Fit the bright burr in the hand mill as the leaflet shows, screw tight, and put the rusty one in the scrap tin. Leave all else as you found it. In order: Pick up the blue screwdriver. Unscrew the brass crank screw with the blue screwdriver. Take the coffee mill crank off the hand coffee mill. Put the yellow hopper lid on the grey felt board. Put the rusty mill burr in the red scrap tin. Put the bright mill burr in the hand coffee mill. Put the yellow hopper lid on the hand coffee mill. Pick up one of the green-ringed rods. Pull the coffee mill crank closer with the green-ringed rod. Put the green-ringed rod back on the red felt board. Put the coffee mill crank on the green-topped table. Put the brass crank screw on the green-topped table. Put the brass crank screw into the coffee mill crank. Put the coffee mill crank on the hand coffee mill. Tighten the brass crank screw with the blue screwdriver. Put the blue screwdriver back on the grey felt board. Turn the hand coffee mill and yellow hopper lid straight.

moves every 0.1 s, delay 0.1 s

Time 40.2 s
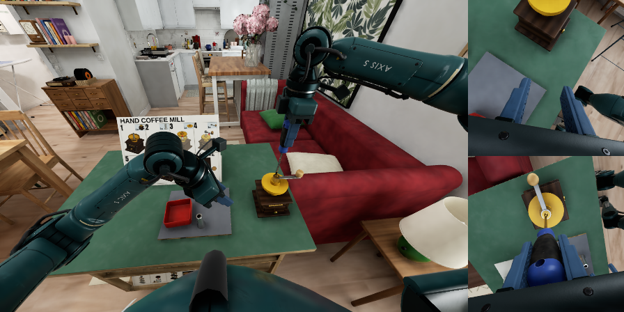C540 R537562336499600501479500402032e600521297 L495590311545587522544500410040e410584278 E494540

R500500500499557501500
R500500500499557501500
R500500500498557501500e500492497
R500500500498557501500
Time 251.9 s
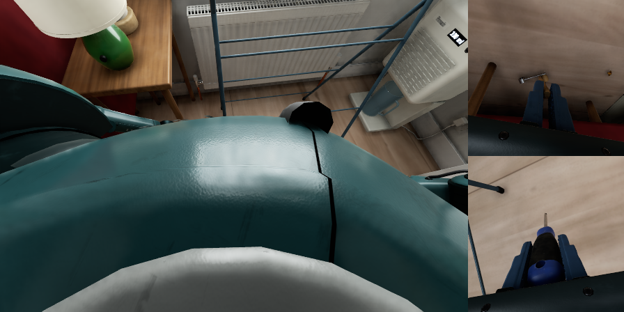C569 R598678285544588517507516402032e614569254 L422672312468594486518492402008e394564299 E518569

L500499507504489500500
L500499504502493500500
hold
hold
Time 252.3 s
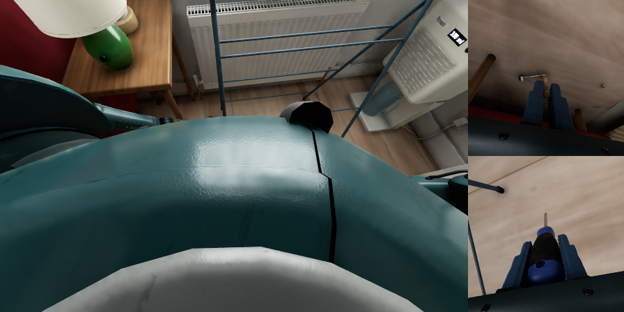C569 R598678285544588517507516402032e614569254 L421672314470594486533496406008e394563300 E518569

L500500499500499500500
hold
L500500500
hold
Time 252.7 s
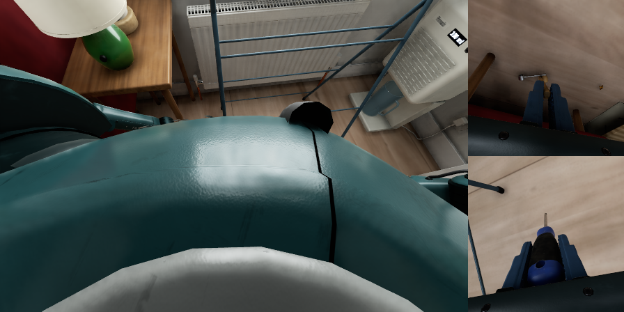C569 R598678285544588517507516402032e614569254 L421672314470594486534496406008e394563300 E518569

L500499500500499499500
L501498499500498499500
L502496498500495497500
L502493497501492495500
L502492497501490494500
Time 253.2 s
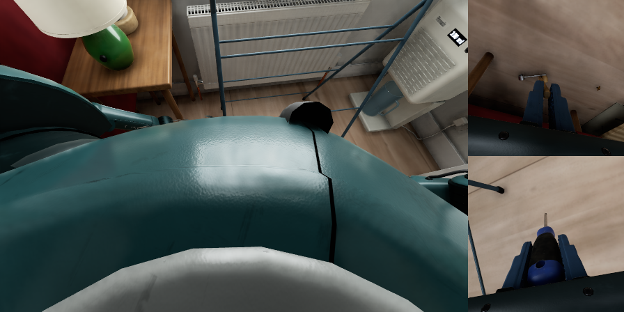C569 R598678284544588517507516402032e614569254 L422671313473595484538495408008e392561298 E518569

L501492496501490494500
L500492496500492494500
L498492495500494493500
L497493495499497493500
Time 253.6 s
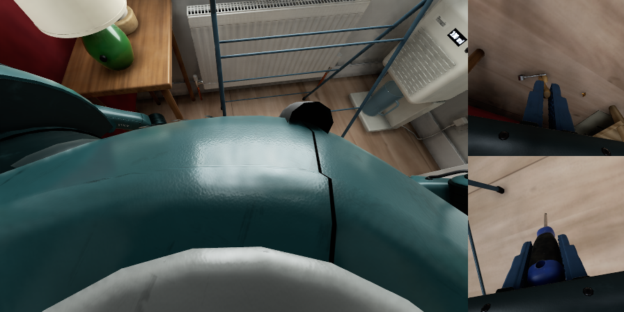C569 R598678284544588517507516402032e614569254 L422667312484597483549492413008e387557295 E518569

L496494496499498493500
L496494496499498493500
L495494495500497493500
L496495495500496493500
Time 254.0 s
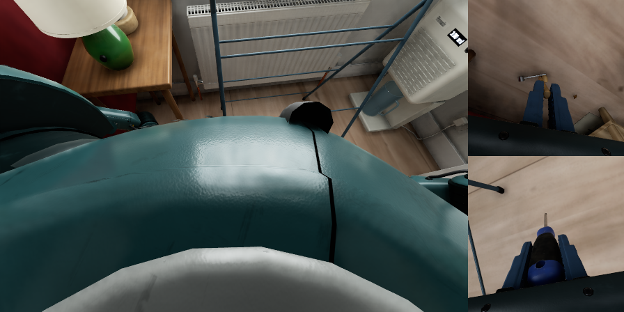C569 R598678284544588517507516402032e614569254 L420664310495598481551486415008e383552292 E518569

L497495496499495493500
L500497497499492496500
L503499497499488499500
L505501497499485501500
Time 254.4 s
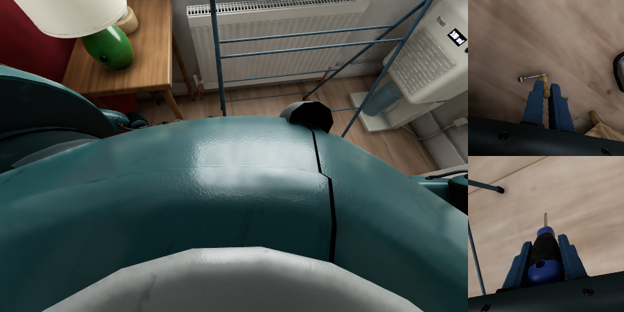C569 R598678285544588517507516402032e614569254 L420663308505598481558482421008e381550290 E518569

L505502497499484502500
L505502498500487502500
L504501498500491501500
L503500499500495500500
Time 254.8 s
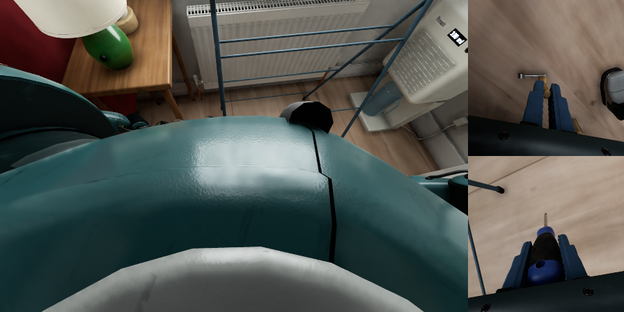C569 R598678285544588517507516402032e614569254 L422663307506598481574483434008e381550290 E518569

L501500500
hold
hold
L499498501
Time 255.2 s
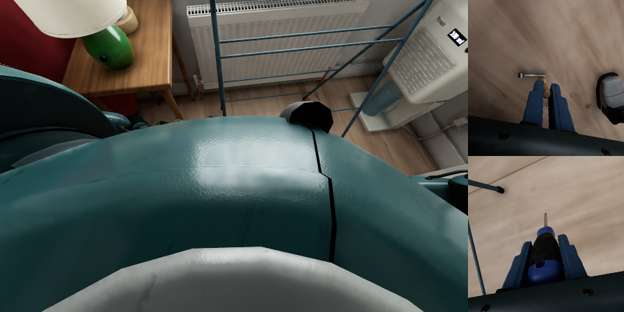C569 R598678285544588517507516402032e614569254 L422663307507598481575483437008e381550290 E518569

L499496501
L498493500500499500500
L497490498500498500500
L498488492500494500500
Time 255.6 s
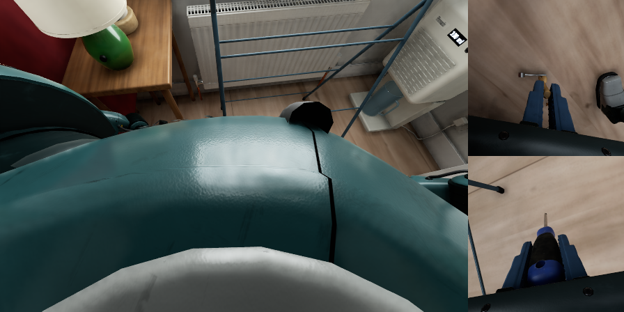C569 R598678284544588517507516402032e614569254 L423661307507598481576482437008e381549289 E518569

L500500500500500500500
R500500500
L499501500500500500500
hold
